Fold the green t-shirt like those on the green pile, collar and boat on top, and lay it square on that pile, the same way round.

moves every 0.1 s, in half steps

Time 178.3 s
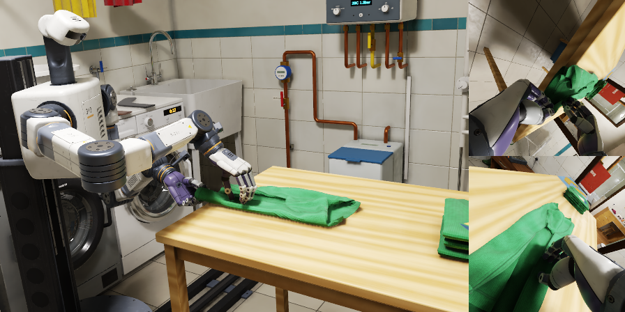C516 R496617565500600500593500463028t515525624i521569625m504568625r487569622l472571609e425572505 L471618583560473425467406507000t516459625i521446626m504454625r487453622l473451609e384648671

R500506500
R500510500
R500510500
R500510500
R500508500
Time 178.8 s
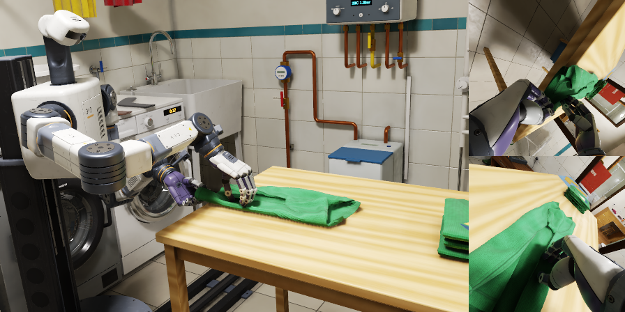C516 R496619565500600500593500463028t515525624i521569625m504568625r487569622l472571609e424573505 L471618583560473425467406507000t516459625i521446626m504454625r487453622l473451609e384648671

R500506500
hold
hold
Lt503466481i498522490m501507495r500499500l499498501
Ri500499500 Lt501482491i499509496m500496499r500492501l498491502
L501500501t499508499i500490500m498478503r500483501l498480501
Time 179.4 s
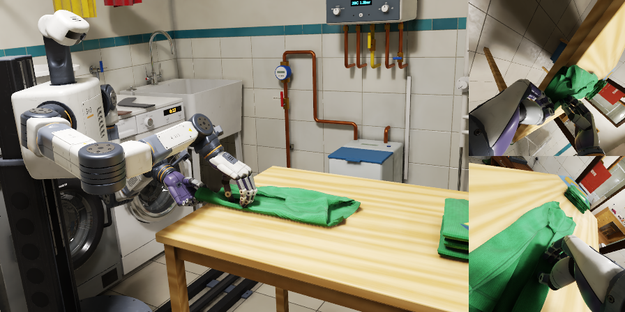C516 R496619565500600500593499463028t515525624i521568625m504568625r487569622l472571609e424573505 L471618583560473425467406507000t518459624i522445627m507452625r487450622l472448610e384648671

Rr500501500 Lt497521500i500484499m498475501r499477500l499478500
Rt500500501 Lt497524501i500485499m498479500r500482500l501487499
L500500500t499515500i500488499r501490499l501492499
Lt500505500m500497499l502495499
Li500498500
